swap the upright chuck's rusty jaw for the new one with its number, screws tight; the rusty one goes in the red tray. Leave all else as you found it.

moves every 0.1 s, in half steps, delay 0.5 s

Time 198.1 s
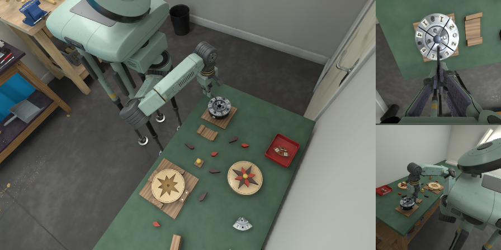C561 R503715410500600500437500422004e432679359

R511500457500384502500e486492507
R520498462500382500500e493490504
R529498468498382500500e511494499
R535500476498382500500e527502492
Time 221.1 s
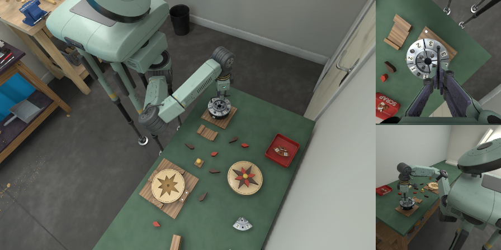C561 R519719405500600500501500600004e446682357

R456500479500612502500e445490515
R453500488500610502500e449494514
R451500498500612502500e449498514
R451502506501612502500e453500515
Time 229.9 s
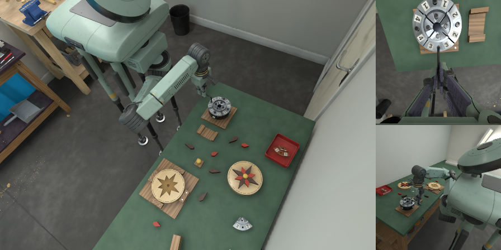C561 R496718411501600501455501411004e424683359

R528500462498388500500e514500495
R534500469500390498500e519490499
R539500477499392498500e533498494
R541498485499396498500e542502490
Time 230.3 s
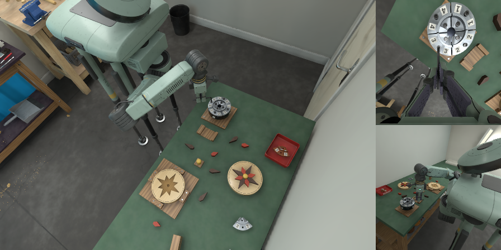C561 R495718401500600501530501405004e417682361

R537500493498412500500e542502490
R529500499498432500500e527484500
R516502500500460498500e509482506
R506502500500486498500e499490504
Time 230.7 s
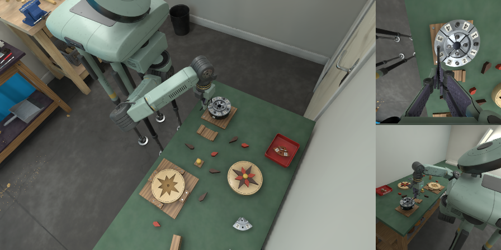C561 R501718394500600501589501455004e422682360

R500504500
R500504500
R500504500
R500504500
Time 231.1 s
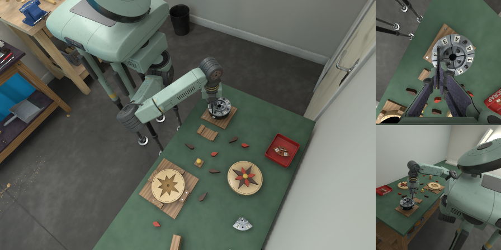C561 R508718393500600500599500511004e427680360

hold
R500502500
hold
hold
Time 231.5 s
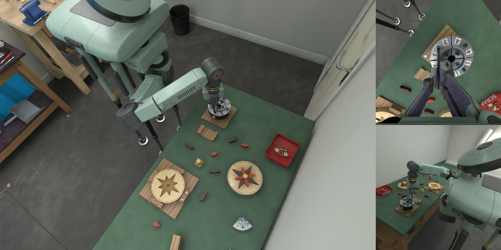C561 R508719392501600500599499513004e427680360

R490500500500524500500
R477500500500550500500
R466500504500576500500
R460500513500592502500e451468529
R460500521501602502500e459482523
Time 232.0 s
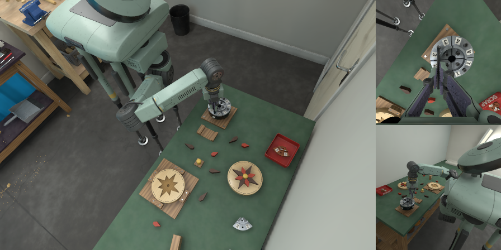C561 R508719392501600500599499513004e427680360

R464500528501604502500e469492515
R468500535501606502500e480502505
R476500539501606502500e492506498
R483500543504606501500e500498502
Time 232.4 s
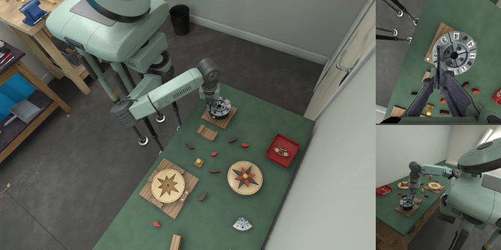C561 R503719393501600500596499472004e417675364

R491500545504606501500e508494500
R500500548502606500500e520490495
R509500548502604500500e531490491
R510502535502580499500e529496491
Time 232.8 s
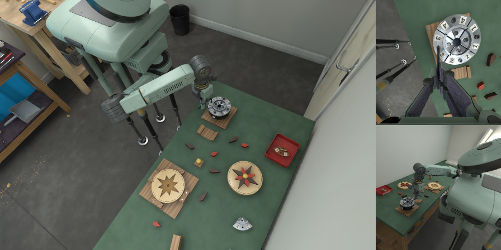C561 R496719398501600499552499415004e413674367

R511500523504556499500e526508486
R512500519504548499500e526508488
R515500522502556500500e532502489
R519500523502562500500e535498492
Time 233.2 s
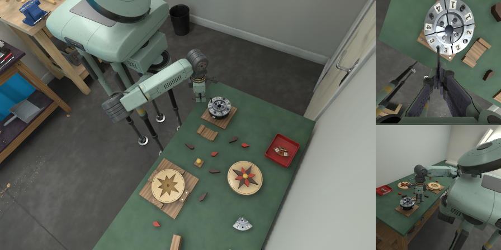C561 R494719407500600499481499402004e417672366

R521500522502564500500e535496492
R524500518502562499500e535498492
R527500517502564499500e538504489
R528500513502564499500e535504490
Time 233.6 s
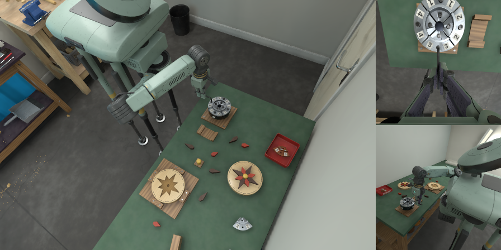C561 R496719412500600499443499418004e422673364

R528500511502564499500e535506492
R525500506502554499500e523498498
R521500505500544498500e509486504
R516500504500528498500
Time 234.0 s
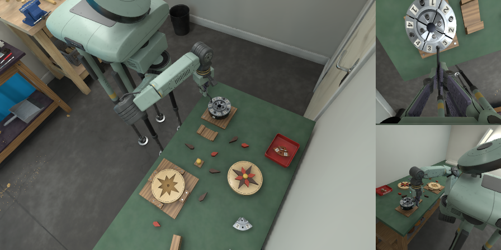C561 R500719416499600499415499447004e430673362

hold
hold
hold
R504500501502502499500
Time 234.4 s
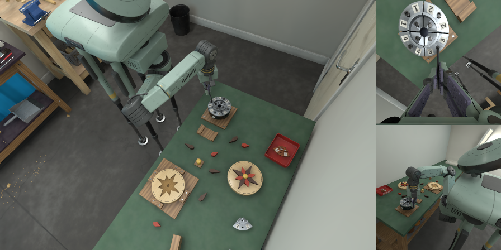C561 R504719417499600500402499481004e436672362

R502500500502496499500
R498500500502490499500
R494500499500484498500
R494500499500482500500
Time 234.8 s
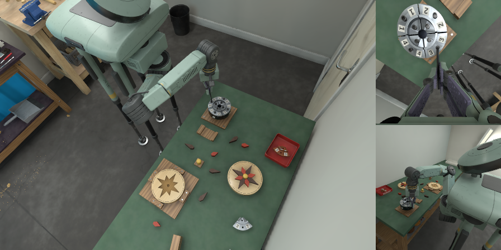C561 R505719418499600499401499487004e436672362

R494498499500484500500
R498490500
R500482500
R500478500
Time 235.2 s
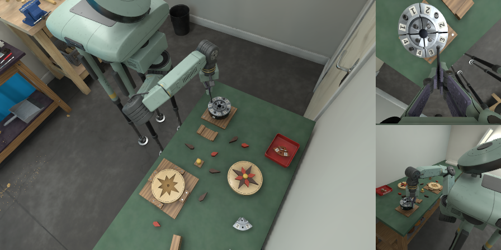C561 R504719417500600500402500482004e435674361

R498480500500496500500
R498486491500482500500
R499494481500462500500
R497500464500432500500e503548480
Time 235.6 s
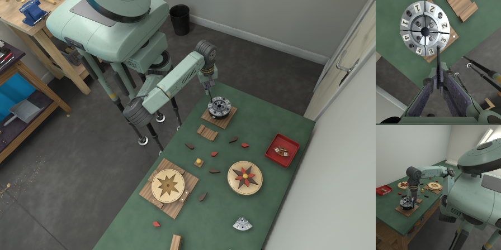C561 R504718417500600500404500473004e435675361

R494500449500404500500e480536489
R493500445500394500500e468528494
R493500447498392500500e462510503
R495500447498392500500e462504505
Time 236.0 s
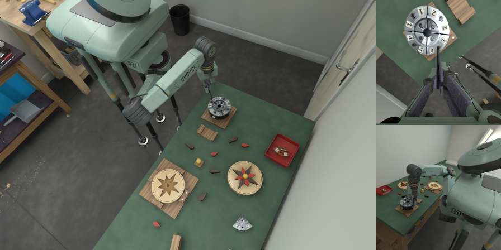C561 R503714416501600500406500465004e436677360

R493500447498392500500e463502507
R493500445498390500500e463500509
R495500445498392500500e465498510
R495500447498390500500e467498508
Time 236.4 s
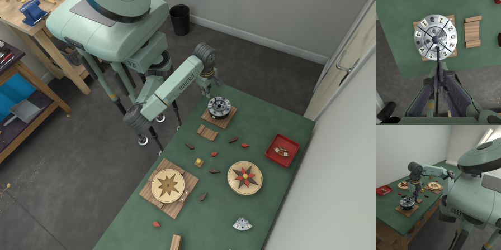C561 R502714406500600501448501414004e430684358

R495500447498390500500e471500507
R493500447498390500500e471498509
R493500445498390500500e473498510
R493500447498392500500e477494511
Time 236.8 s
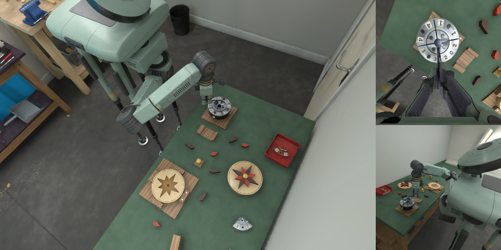C561 R501715395500600500523500403004e423684359

R493498447498392500500e479490511
R493500445498390500500e486498507
R495500445500388500500e484498506
R495504447500392500500e482480516
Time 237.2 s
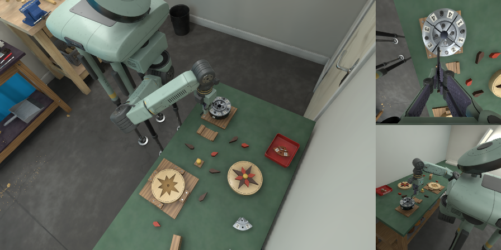C561 R500715384500600500585500447004e417684361

R492506449498396500500e484486513
R494522457498412500500e486496507
R497550470498438500500e485512500
R498574485498466500500e486528497
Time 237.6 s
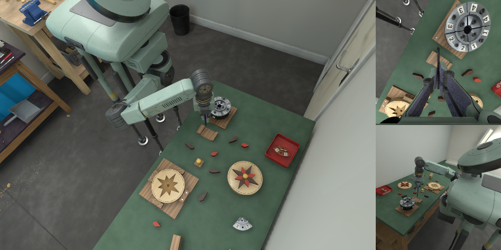C561 R498715372500600500598499522004e413684363

R499586496e487540493
R502582500e492540492
R501562502
R502540507
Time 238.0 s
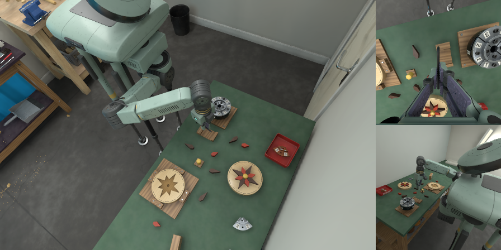C561 R497718362500600501562499578004e410682364

R509520513
R514508520
R516504525
R519504530
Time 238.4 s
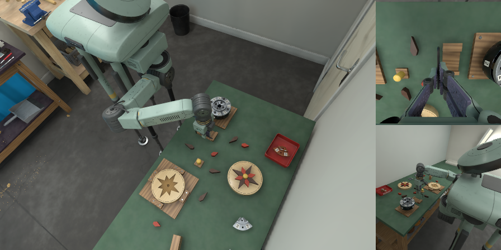C561 R497735361500600500554500584004e408690363

R520510534
R517514529
R515518522
R512516517
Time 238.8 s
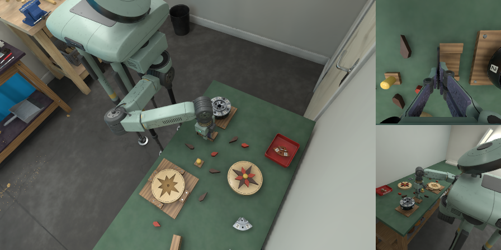C561 R499739364500600499554501584004e410690362

R509516513
R505512505
hold
R500502500
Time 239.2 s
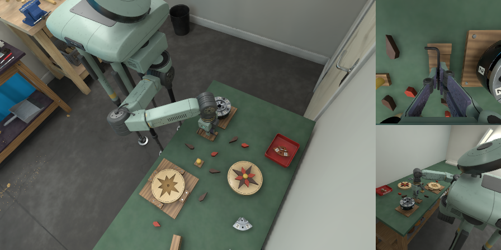C561 R502741370500600500554500584004e414690360

hold
hold
R500502500500500500512
hold
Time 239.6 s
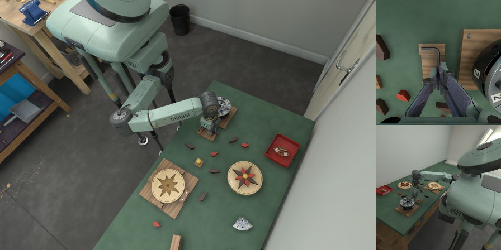C561 R504743372500600500555500584004e415691360

hold
hold
hold
hold
hold
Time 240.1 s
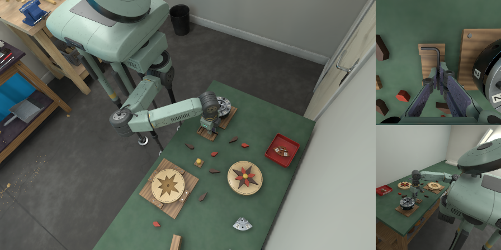C561 R504743372500600500555500584007e415691360

hold
R500496500
R500488500
R500476500500500500540
R500456500500500500540
R500434500500500500540
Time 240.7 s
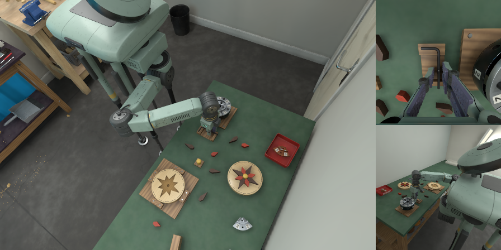C561 R504743372500600500555500584018e415691360

R500412500500500500540
R500394500500500500540e509448515
R500380500500500500540e514440518
R500382500500500500540e516442518
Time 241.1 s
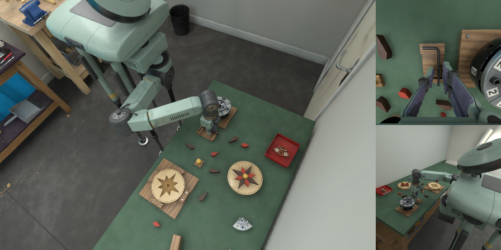C561 R504738372500600500555500584026e415689360

R500382500500500500540
R500394500500500502540e527464509
R500424500500500502540
R500456498500500500534
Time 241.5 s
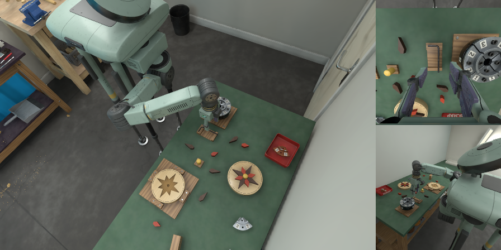C561 R504717372501600500555500584060e417679363

R500480498500500500500
hold
hold
R500502500
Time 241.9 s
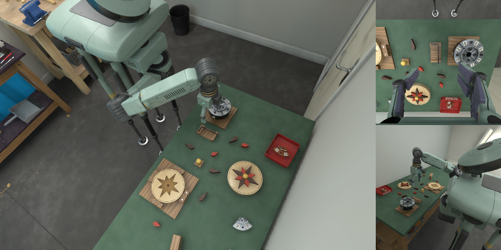C561 R504696372500600500555500584095e421671365

hold
hold
hold
hold
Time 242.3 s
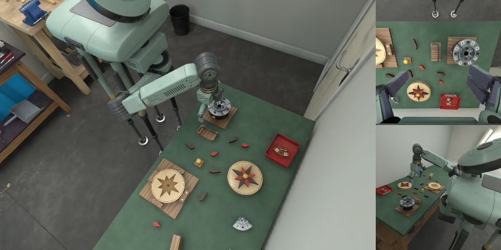C561 R504693372500600500555500584120e422670366

hold
hold
hold
hold
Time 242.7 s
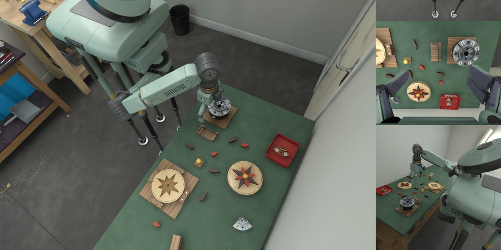C561 R504693372500600500555500584120e422670366

hold
hold
hold
hold
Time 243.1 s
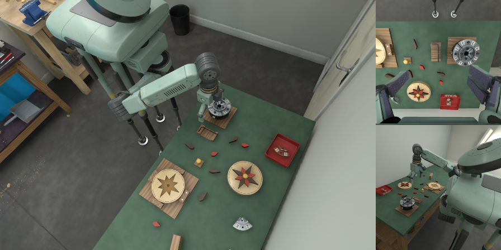C561 R504693372500600500555500584120e422670366

done
